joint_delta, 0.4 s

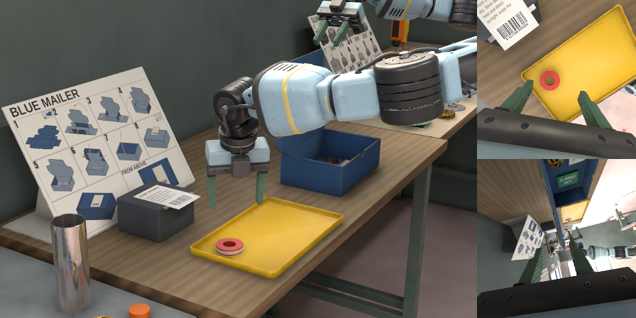R joints 96 29 -63 68 118 -72 123, 605 -73 1084, -2 83 -56, -100 0 3, 44. L joints 91 73 -82 79 96 -70 -44, 496 527 890, 14 -16 -98, -74 -68 1, 80. Torso joints 459. Base. Camera -187 1602 1436, 50 -79 -34, -85 -53 0

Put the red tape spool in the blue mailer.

R503500501502500499502500 L529498468454525494421500 T499
